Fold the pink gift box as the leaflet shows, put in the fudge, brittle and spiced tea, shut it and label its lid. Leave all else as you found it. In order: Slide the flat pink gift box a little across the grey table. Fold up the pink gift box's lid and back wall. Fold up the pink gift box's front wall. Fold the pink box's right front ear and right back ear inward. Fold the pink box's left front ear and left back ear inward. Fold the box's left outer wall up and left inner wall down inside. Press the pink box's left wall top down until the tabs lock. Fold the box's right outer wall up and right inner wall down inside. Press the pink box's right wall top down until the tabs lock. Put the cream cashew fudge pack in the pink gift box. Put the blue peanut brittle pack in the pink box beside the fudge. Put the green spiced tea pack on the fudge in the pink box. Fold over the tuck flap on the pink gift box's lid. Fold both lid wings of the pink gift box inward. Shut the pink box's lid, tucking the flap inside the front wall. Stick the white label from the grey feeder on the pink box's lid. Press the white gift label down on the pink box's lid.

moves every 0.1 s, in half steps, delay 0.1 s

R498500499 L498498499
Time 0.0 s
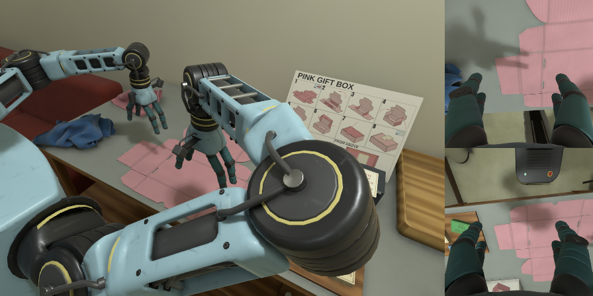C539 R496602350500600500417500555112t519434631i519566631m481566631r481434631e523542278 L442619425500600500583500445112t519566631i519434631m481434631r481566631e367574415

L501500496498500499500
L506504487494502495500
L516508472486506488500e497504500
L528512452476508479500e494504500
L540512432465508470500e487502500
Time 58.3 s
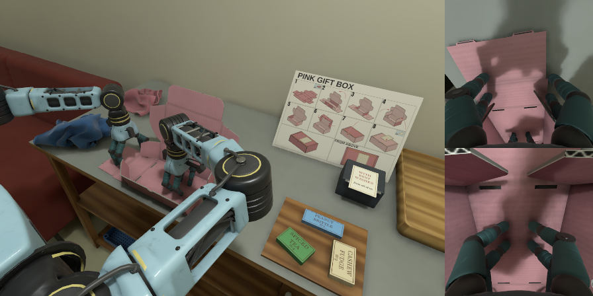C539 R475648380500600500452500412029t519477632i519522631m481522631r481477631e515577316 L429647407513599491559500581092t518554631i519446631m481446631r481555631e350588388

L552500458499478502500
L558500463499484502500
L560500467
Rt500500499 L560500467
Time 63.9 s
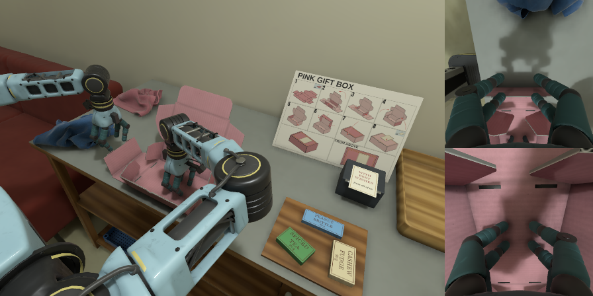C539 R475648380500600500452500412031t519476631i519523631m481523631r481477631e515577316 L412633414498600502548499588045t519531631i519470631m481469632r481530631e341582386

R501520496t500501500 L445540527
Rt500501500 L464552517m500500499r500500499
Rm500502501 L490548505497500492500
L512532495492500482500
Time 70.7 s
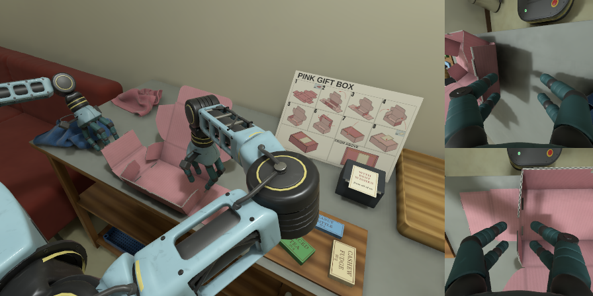C539 R494628370500600500412500548036t518474631i519526631m481526631r481474631e525563301 L407636415552581472429559538066t519541631i519459631m481460631r481541631e324586376

R501514496514500493500t500506500i500494500m500495500r500505500
R501528496525500487500
R500538494533498483500t500506500m500495500r500505500
R498542496531498485500t500506500i500494500m500495500r500505500
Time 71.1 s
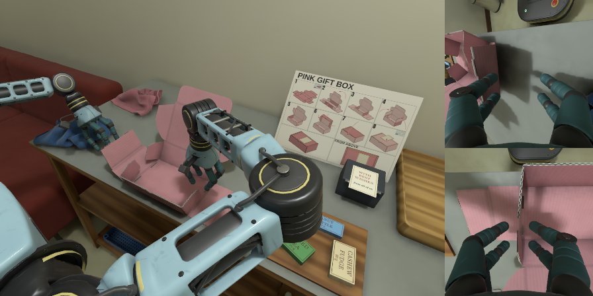C539 R494632370506599509412500548026t518479631i519522631m481522631r481478631e527564298 L407636415552581472429559538066t519541631i519459631m481460631r481541631e324586376

R497548497t500506500i500494500m500495500r500505500
R496550499508500497500t500506500i500494500m500495500r500505500
R498536499t500506500i500494500m500495500r500505500
R498518499t500506500i500494500m500495500r500505500
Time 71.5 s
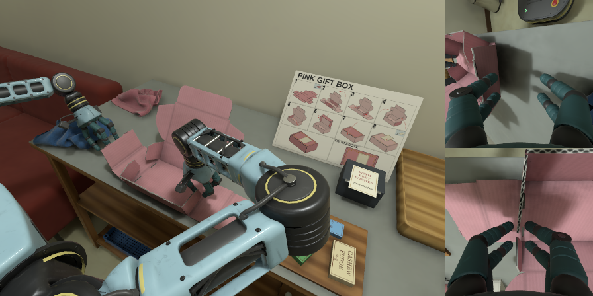C539 R494640370511597521412500547013t518486631i519515631m481517631r481483631e528567297 L407636415552581472429559538066t519541631i519459631m481460631r481541631e324586376

Rt500506500i500494500m500495500r500505500
Rt500506500i500494500m500495500r500505500
Rt500505500i500494500m500495500r500505500
Rt500501500i500499500m500495500r500505500
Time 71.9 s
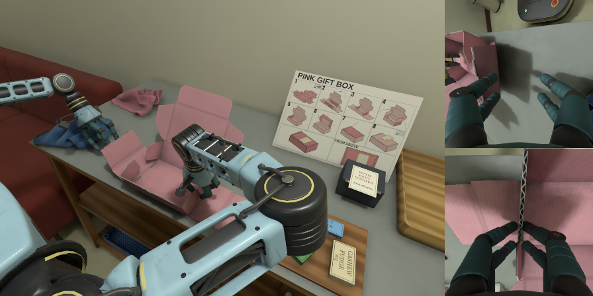C539 R494642370511597521412500547001t518493632i519509632m481511631r481489631e528567297 L407636415552581472429559538066t519541631i519459631m481460631r481541631e324586376

Rm500495500r500505500
Rm500495500r500505500
Rt500507497i500491496m500495497r500506497
Rt500512495i500484493m500488494r500512494
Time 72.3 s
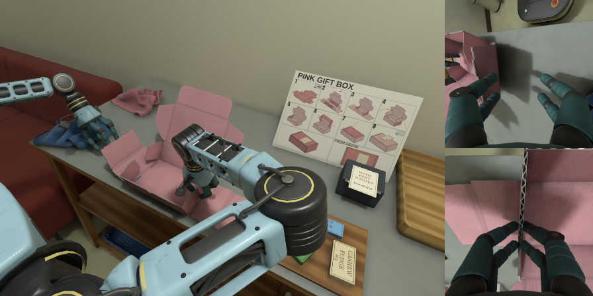C539 R494641370511597521412500547001t518492632i519510632m481508632r481492632e528567297 L407636415552581472429559538066t518541631i519459631m481460631r481541631e324586376

Rt500515493i500478489m500482490r500519489
Ri500478489m500482490
hold
Ri500479489
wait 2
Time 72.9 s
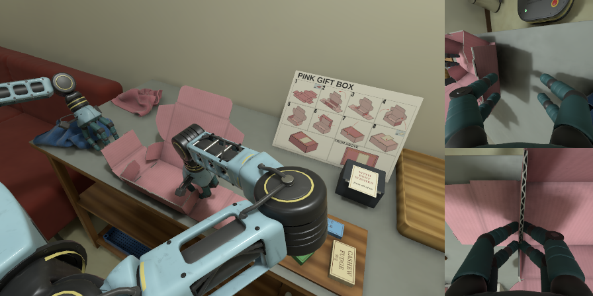C539 R494642370511597521412500547000t518495631i519508631m481507631r481493631e528567297 L407636415552581472429559538066t518541631i519459631m481460631r481541631e324586376

R498510499495500503500e495498509
R496520499488500508500
R494528500481500510500
R494536500477500512500
R497544500475500513500
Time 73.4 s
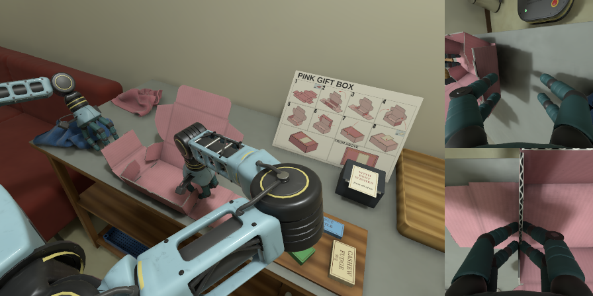C539 R493643371507599513412500547000t517495631i519508631m481506630r481493630e526569301 L407636415552581472429559538066t518541631i519459631m481460631r481541631e324586377

R500540500475500513500
R500530500
R501518498490500505500
hold
